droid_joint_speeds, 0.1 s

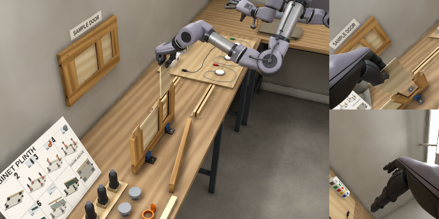R joints -33 5 134 122 30 -150, 391 -295 1224, 57 -59 -57, 76 12 64, 96, tips 15 -12 123, 26 105 124, 5 106 125, -16 106 122, -40 102 103. L joints 3 39 108 41 -64 0, 519 424 1229, 11 -1 -99, -97 20 -11, 0, tips 16 -41 123, 21 -56 125, 5 -52 125, -12 -42 56, -28 -40 51. Torso joints 783. Base. Camera -10 1694 2010, 31 -74 -60, -92 -39 1

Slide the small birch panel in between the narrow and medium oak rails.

[0.01, 0.00, 0.00, 0.00, 0.00, 0.00, 0.00, 0.000, 0.000, 0.000, 0.000, 0.000, 0.000, 0.000, 0.000, 0.000, 0.000, 0.000, 0.000, 0.000, 0.000, 0.000, -0.02, -0.11, -0.13, -0.05, 0.09, -0.12, 1.00, 0.000, 0.000, 0.000, 0.000, 0.000, 0.000, 0.000, 0.000, 0.000, 0.000, 0.000, 0.000, 0.000, 0.000, 0.000, 0.000, 0.000, 0.000, 0.00]
